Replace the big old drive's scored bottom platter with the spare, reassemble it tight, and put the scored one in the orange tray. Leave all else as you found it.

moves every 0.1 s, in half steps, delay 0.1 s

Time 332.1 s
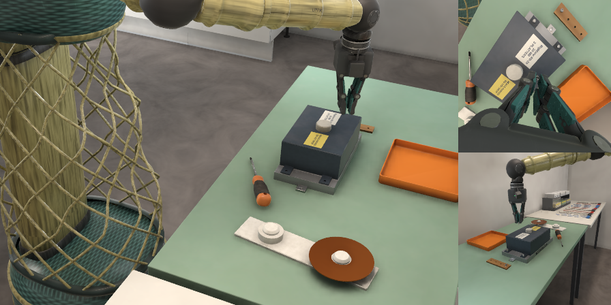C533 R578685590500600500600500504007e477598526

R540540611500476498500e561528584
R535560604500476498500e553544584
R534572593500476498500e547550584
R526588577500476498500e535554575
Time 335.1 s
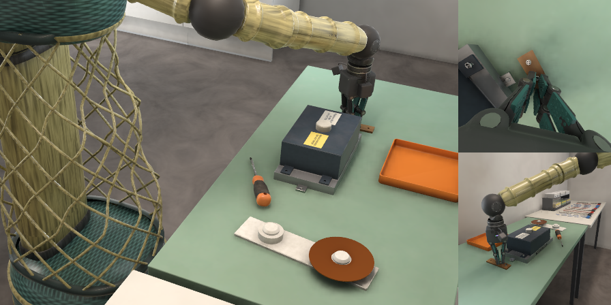C533 R590717625500600500593500537015e497618562

R500500500
hold
R500486500
R500466500500498500500
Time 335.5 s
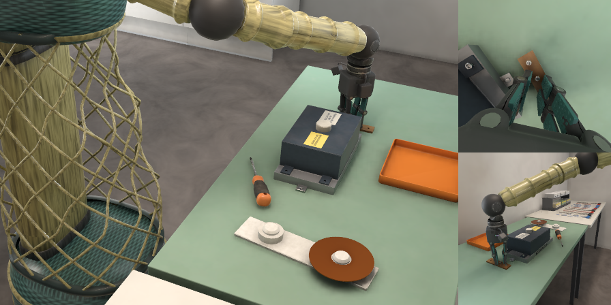C533 R590717625500600500593500537022e497618562

R501454496500476500500
R498454491500442500500e498474483
R500466485498416500500e498484485
R501478482498404501503e495482486
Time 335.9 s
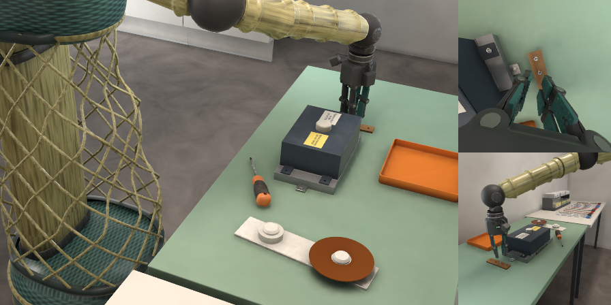C533 R590708624501600500578500563022e497612559

R499488481498400501500e497490489
R499494481498398501500e495494488
R499498479498398501500e498494491
R501502482498400501500e494496490
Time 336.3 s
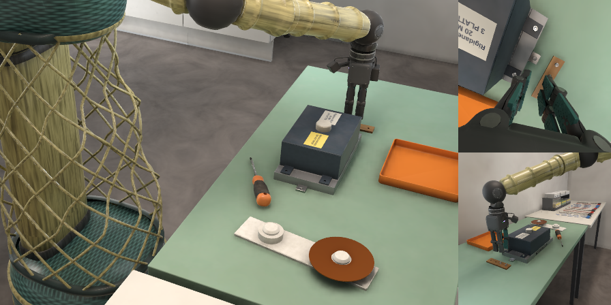C533 R590706619501600498513502599025e496610556

R501504482500400502500e494498490
R498506483500400502500e494498490
R496508483500404500500e495502488
R496508484502408500500e493506488
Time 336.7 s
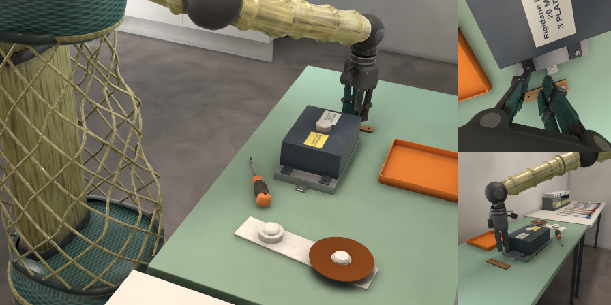C533 R590707616501600498442502581025e495609554

R495508486502424500500e496504491
R498506491502446500500e499502496
R499504496500468500500e499504498
R500500498500488500500
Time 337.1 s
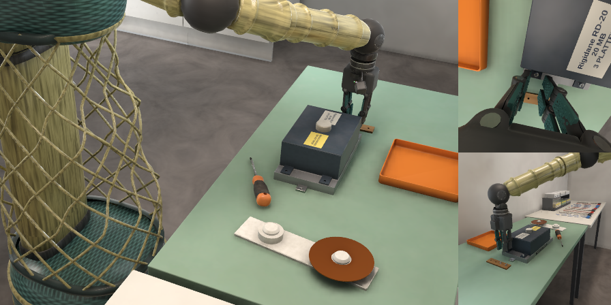C533 R589709613500600500410500543025e494610552

hold
R498500501
R498500501500500500495
R500506500
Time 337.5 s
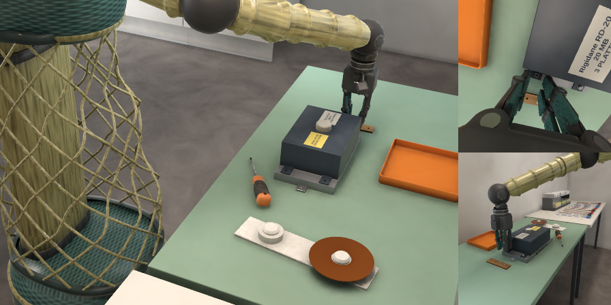C533 R589709613500600500409500541025e494610552

R500514500500500500497
R500518500
R500518500
R500512502
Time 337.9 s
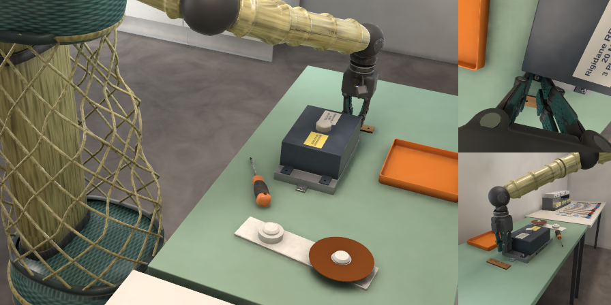C533 R589712612500600500409500540019e494611552

hold
hold
R500498500500500502481
hold
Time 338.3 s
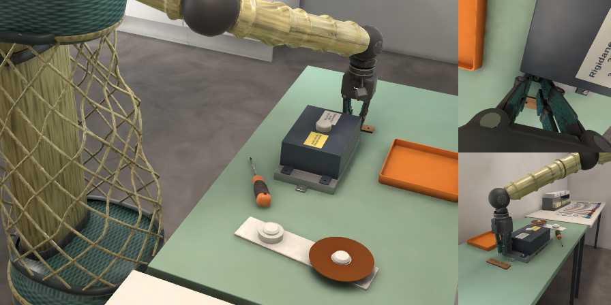C533 R589713613500600500409500541019e494612553

R500500500
hold
hold
R498496500
R498494500
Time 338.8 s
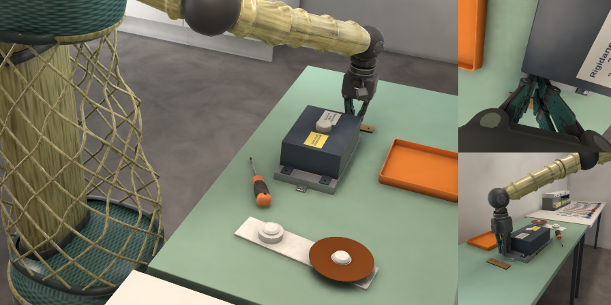C533 R589713613500600500409500540008e494612553

R498494500
hold
hold
R500498502
R501484502500504500500
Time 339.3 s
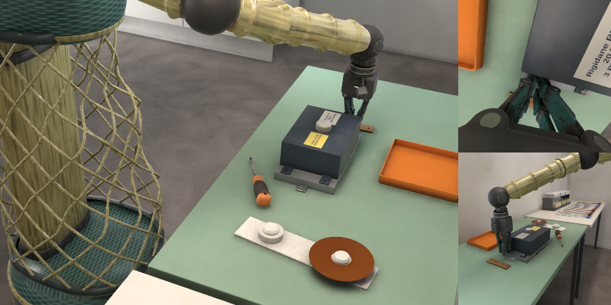C533 R589712613499600500409499540007e494612553

R503470505500510500500e499488496
R511468515500534500500e506490508
R521482530500562500500e515498529
R535512550498580500500e525516558
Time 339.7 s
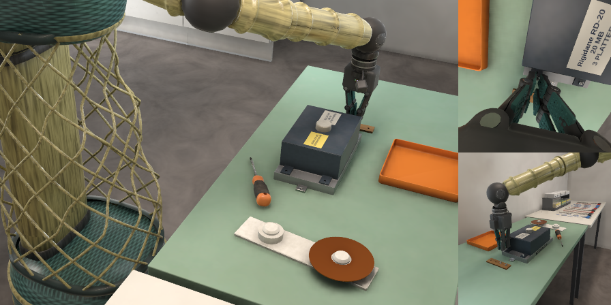C533 R590707614500600500414499552008e495610553

R542538562498584500500e529532580
R535542556500570500500e524534574
R523530539500548498500e516524551
R510516519500524498500
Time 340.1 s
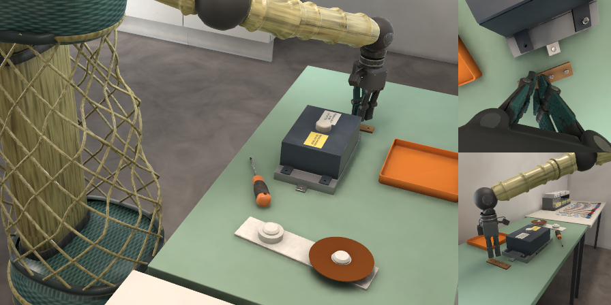C533 R598712625499600500456500590008e500615568

hold
hold
hold
hold
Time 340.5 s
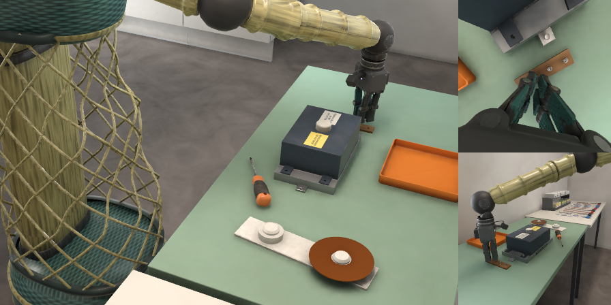C533 R599714628500600500466500594008e501616571

R502502500
R504508501498498500500
R502510500
R500510502
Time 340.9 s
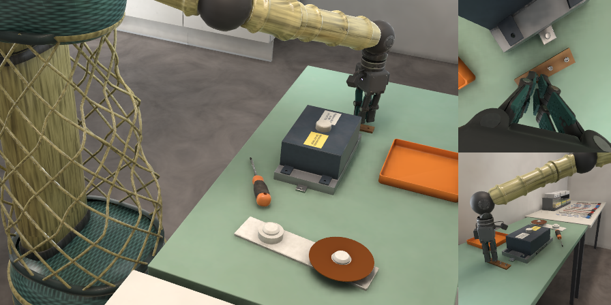C533 R600715628500600500465500594008e501617572

R500510500
R500510500
hold
hold
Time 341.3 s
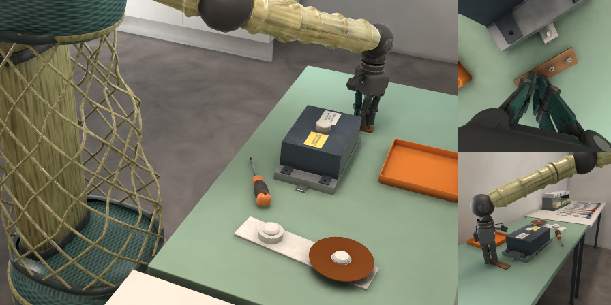C533 R600717628500600499465500594008e502618573

R498502500500500500514
hold
hold
hold
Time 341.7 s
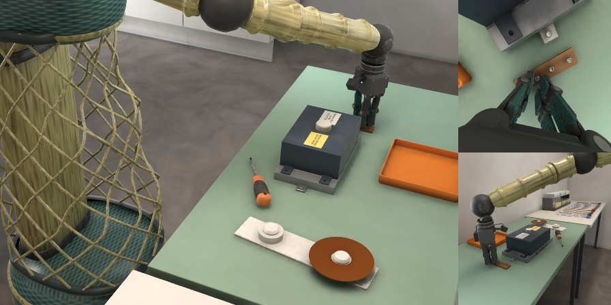C533 R600718628500600499465501594021e502618573

R500496500
R500480500
R496462499500496498500
R478448497500478498500e492470457
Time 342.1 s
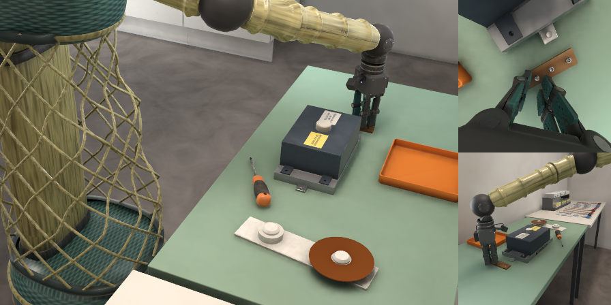C533 R600716628500600499465501594022e502617572

R454446494500456500503e479468435
R424460489502438500500e471466418
R403476486501430502500e463468412
R395498484499434504500e462482422
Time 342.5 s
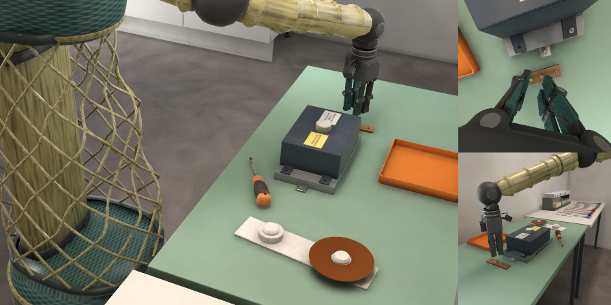C533 R590706626501600500439501580025e498609559

R405512484499442504500e466492438
R429520488501456502500e473498454
R455516491502470500500e479502468
R477510494500482500500
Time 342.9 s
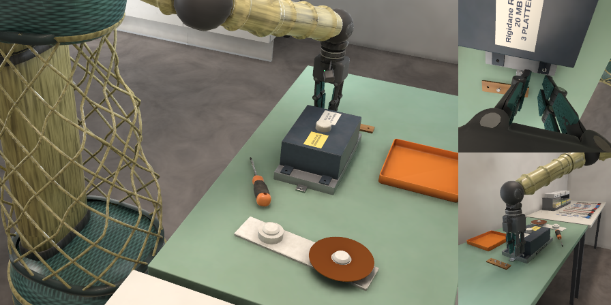C533 R571707623501600500412501547025e490606545

hold
hold
hold
R498508500500502502495
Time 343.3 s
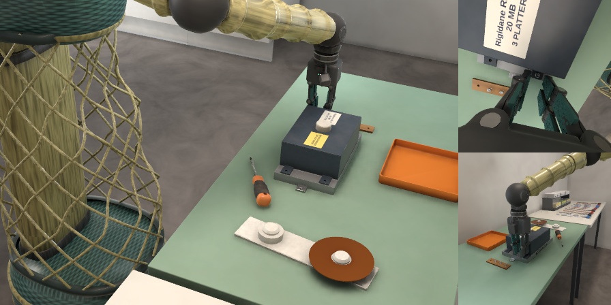C533 R568708622501600500408501540025e489607543

R498518500500502502494
R500520500
R500516502
R498510501
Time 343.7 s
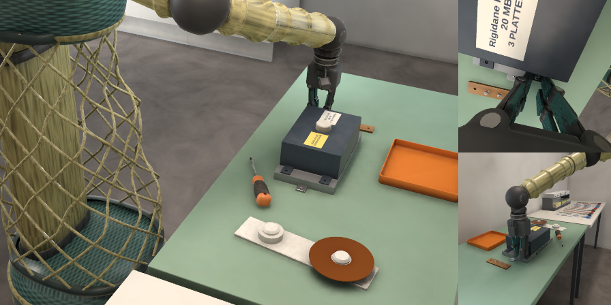C533 R568711622500600500409500541019e489608544

hold
hold
R500500500500500500481
hold
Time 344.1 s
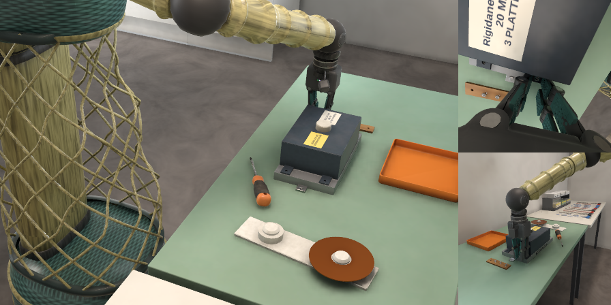C533 R567713622500600500409500541019e489608544

hold
hold
R500498500
R500496500
R500494500
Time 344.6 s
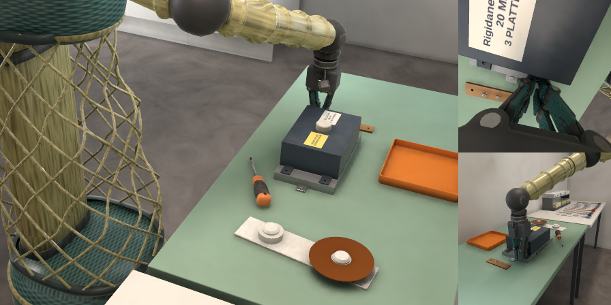C533 R567713622500600500409500541008e489608544

R500494500
hold
R500500502
hold
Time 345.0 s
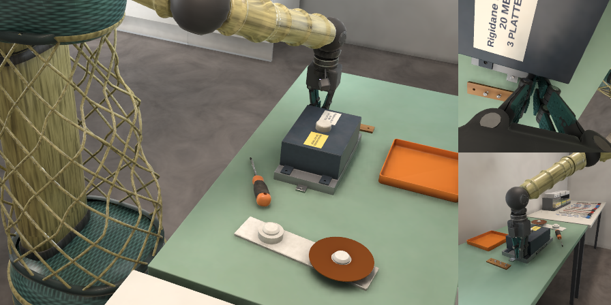C533 R567712622500600500409500541008e489608544

hold
hold
R500486500e497500495
R504472501500504500500e499490496
R520462501500520500500e507486506
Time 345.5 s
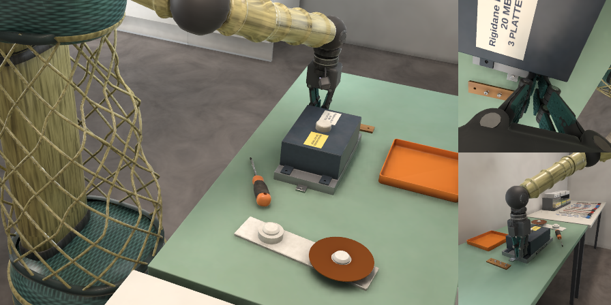C533 R568710622500600500409500541008e489608543

R543460503500538502500e512488518
R573474504500552502500e525500541
R597494506500560500500e534510562
R606514506500556498500e537524575
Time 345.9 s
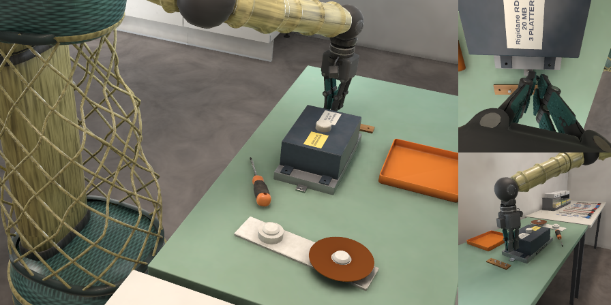C533 R579703623499600500426499567008e492606548

R601530507499546498500e534534585
R589540508499542498500e533540591
R574540509499538498500e526538585
R554534506499528498500
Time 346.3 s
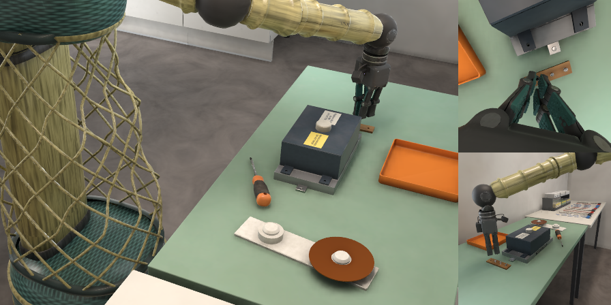C533 R600710624498600501454498589008e500613567

R532524502499520498500
R515512500
R504504501
R500500500500500498500
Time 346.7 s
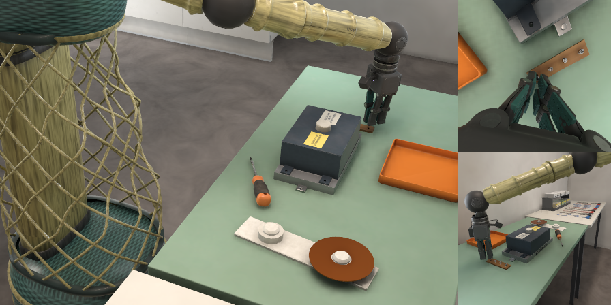C533 R606714625499600500465499594008e503618577

hold
hold
R500500500
R500504502498500500500
R500510502
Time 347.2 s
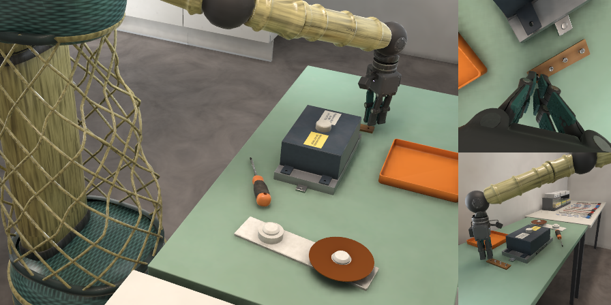C533 R607714625500600501465499594008e503618577

R502512500
R502510500
R500510500
R498510501
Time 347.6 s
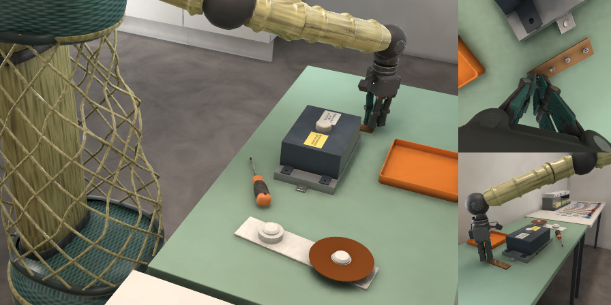C533 R607717625500600500465500594008e503619579

R500506502
R500500500
hold
hold
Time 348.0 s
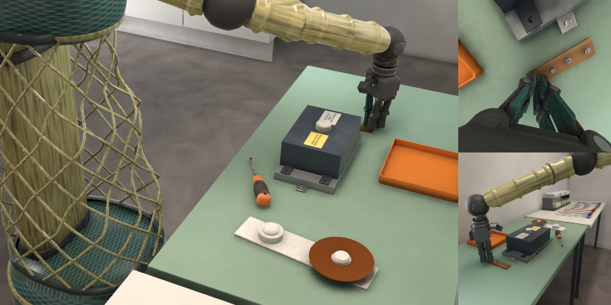C533 R607718625500600500465500594008e503619579

hold
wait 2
R500500502500500500514
hold
hold
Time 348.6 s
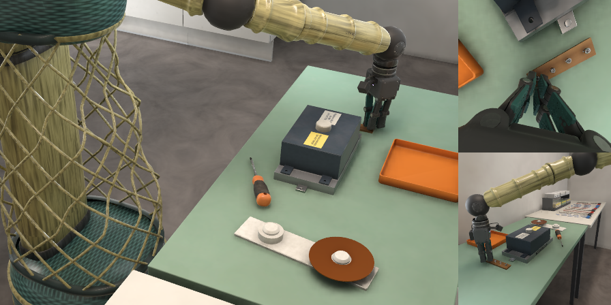C533 R607718625500600500465500594012e503619579

hold
R500498500
R500482500
R498462500500498500512
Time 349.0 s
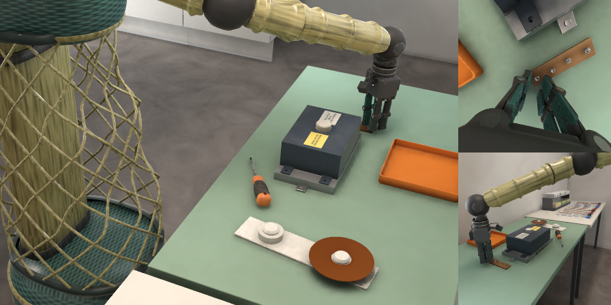C533 R607717625500600500465500594022e503619579

R486438488500474500500
R473424475500446500518e488450433
R458424461501420502500e474452415
R444432451501402504509e469454410
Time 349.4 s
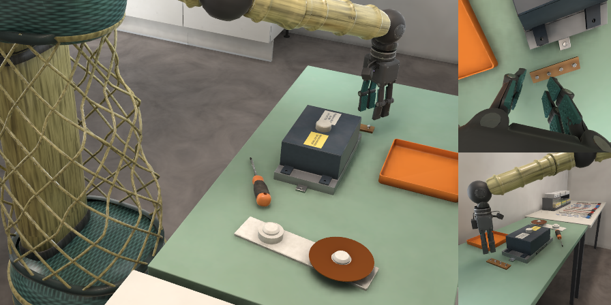C533 R603704621500600500441500581043e502611570

R440440444501392502500e464456406
R437452441501390502509e457464409
R433462438503392503500e452472412
R431472437503394503506e451476417
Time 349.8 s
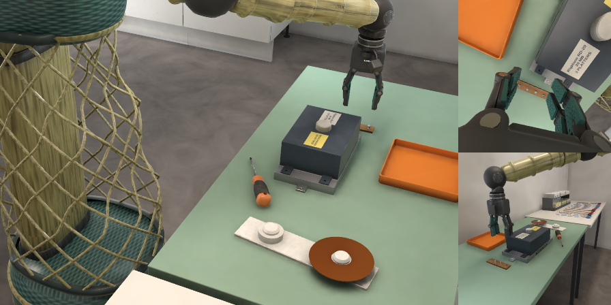C533 R589692609499600500401499514060e494601550

R432482435502394500500e448482421
R430488435502396500500e442484421
R432496435500400500500e440490427
R435502438500406498500e441494433
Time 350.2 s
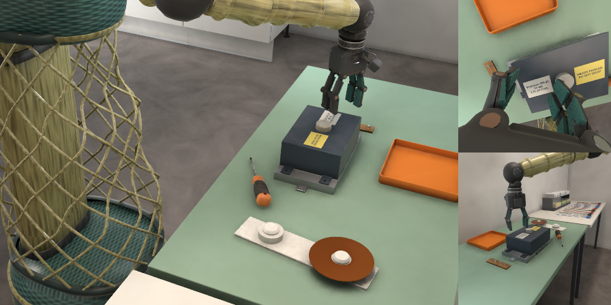C533 R574688595499600500420499440066e482596532

R449504450500426500500e451496448
R465504466500450500500
R483502485500474500500
R495500495
